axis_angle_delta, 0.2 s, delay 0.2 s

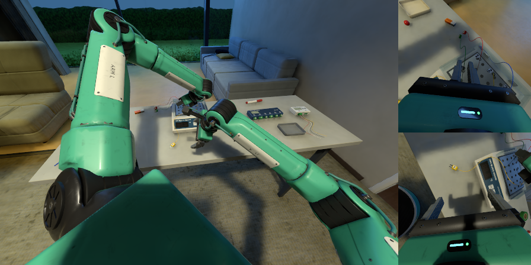R 417 361 123, 6 61 -79, 71 53 47, 110. L 543 605 122, -13 79 -61, 99 13 -5, 15. Camera 116 60 514, 54 50 -67, 68 -74 0

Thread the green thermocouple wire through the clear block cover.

right position: 0.0 0.0 0.0
left position: 0.4 -2.1 2.5; rotation: -0.99 -0.14 0.00 4.6; gripper: 6.0
